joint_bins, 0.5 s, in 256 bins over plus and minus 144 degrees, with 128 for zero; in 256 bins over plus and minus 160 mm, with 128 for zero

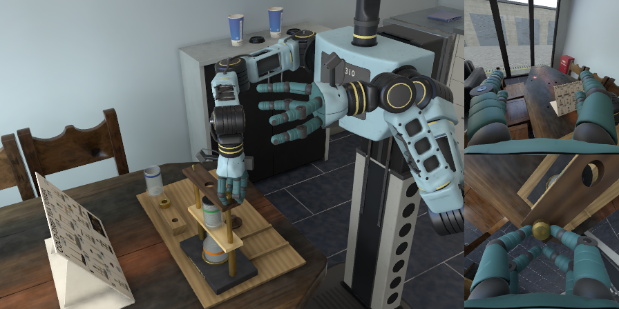R joints 85 1 -85 68 84 -93 -160, 496 54 313, 0 0 -100, -69 -73 0, 21, tips 19 -19 130, 19 18 131, -19 9 128, -19 -8 128. L joints 29 47 14 131 -120 67 -76, 518 271 645, 93 -37 -7, -37 -93 2, 112, tips 19 66 131, 19 -66 131, -19 -66 131, -19 66 131. Torso joints 758. Base. Camera 900 886 992, -38 -77 -51, -88 47 -6

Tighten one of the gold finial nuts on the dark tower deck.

128 126 129 125 127 128 144 12 128 130 128 128 126 127 128 127 127 128 130 127 128 128 128 128 128 128 128 255 128 128 128 128 128 128 128 128 128 128 128 128 128 128 128 128
